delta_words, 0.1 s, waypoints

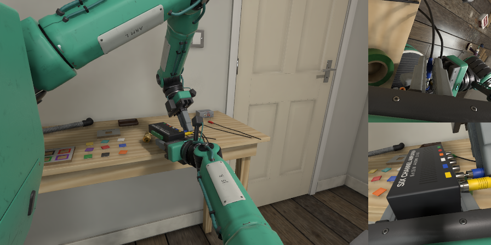R -53 277 669, -56 7 82, 83 1 56, 60. L 15 250 700, 34 79 -52, 45 -62 -64, 10. Camera 324, 0 31 95, 100 0 0

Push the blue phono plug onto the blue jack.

R right 1 up 1 away 1 tipaway 0 close 10 L left 4 near 3 cw 1 close 10
